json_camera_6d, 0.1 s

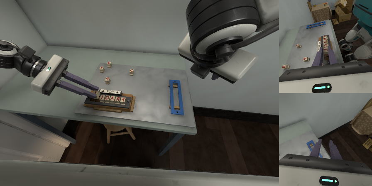R 218 -66 357, 49 7 87, 68 59 -43, 35. L -177 -4 437, 79 41 45, -13 84 -53, 21. Base. Camera 443, 0 -59 -80
{"right": {"position": [0.218, -0.066, 0.357], "rotation": [0.543, -0.804, -0.242, 0.681, 0.590, -0.435], "gripper": 0.035}, "left": {"position": [-0.177, -0.004, 0.437], "rotation": [0.597, -0.366, -0.714, -0.126, 0.836, -0.534], "gripper": 0.021}, "base": [0.000, 0.000, 0.000]}

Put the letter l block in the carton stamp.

{"right": {"position": [0.218, -0.066, 0.357], "rotation": [0.542, -0.805, -0.242, 0.681, 0.590, -0.435], "gripper": 0.035}, "left": {"position": [-0.179, 0.004, 0.447], "rotation": [0.597, -0.366, -0.714, -0.126, 0.836, -0.534], "gripper": 0.000}, "base": [0.000, 0.000, 0.000]}
